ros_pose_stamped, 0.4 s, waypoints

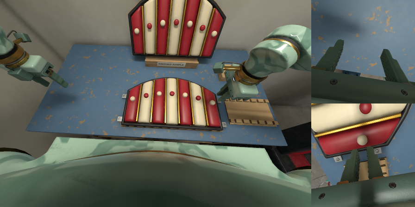R 366 -250 104, 0 1 -100, 100 -1 0, 15. L 376 419 126, 1 0 -100, 0 -100 0, 68. Base. Head 3 66. Camera 155 3 472, 41 2 -91, 5 -100 0
right_pose: {position: {x: 0.3657, y: -0.2503, z: 0.1043}, orientation: {x: -0.709, y: -0.705, z: -0.003, w: 0.002}}
right_gripper: {position: 0.0150}
left_pose: {position: {x: 0.3756, y: 0.4189, z: 0.1261}, orientation: {x: 1.000, y: -0.002, z: 0.003, w: 0.000}}
left_gripper: {position: 0.0677}
base: {forward: 0.0000, left: 0.0000, turn_left: 0.000}
head: {pan: 0.052, tilt: 1.150}

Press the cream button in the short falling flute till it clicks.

right_pose: {position: {x: 0.3647, y: -0.3205, z: 0.1505}, orientation: {x: -0.709, y: -0.705, z: 0.000, w: -0.002}}
right_gripper: {position: 0.0950}
left_pose: {position: {x: 0.3758, y: 0.4188, z: 0.1259}, orientation: {x: 1.000, y: -0.002, z: 0.002, w: 0.000}}
base: {forward: -0.0001, left: -0.0001, turn_left: -0.001}
